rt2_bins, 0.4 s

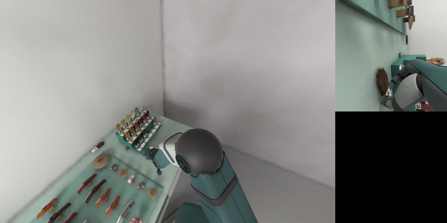R 303 502 13, 62 18 -77, -28 96 0, 9, tips 15 30 124, 15 64 125, 7 43 72. Base. Head 28 42. Camera 14 212 727, 66 35 -67, 47 -88 0

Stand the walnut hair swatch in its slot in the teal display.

0 129 127 146 129 129 125 255 128 125 128 128 132 129 128 128 125 128 128 128 128 128
